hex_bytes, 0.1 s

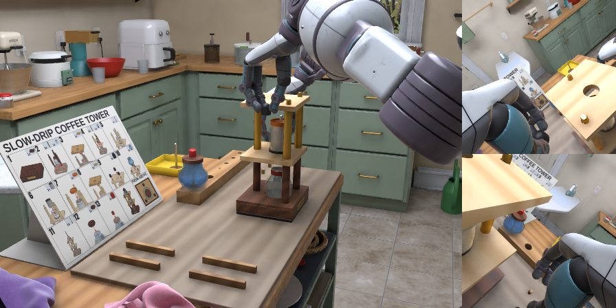R 135 387 1452, 2 100 0, -99 2 12, 37, tips 22 29 153, 34 86 155, 9 87 154. L 80 237 1158, -1 100 1, 83 2 -56, 14, tips 22 -40 153, 34 -74 154, 9 -73 155. Base. Camera 559, 0 30 96, 100 0 0

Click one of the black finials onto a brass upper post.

7D77EE90D7F67FF7CAAFD8008008008008008008008008008F08297758057FD7CEFFF7F481F80A800800800800800800800800800
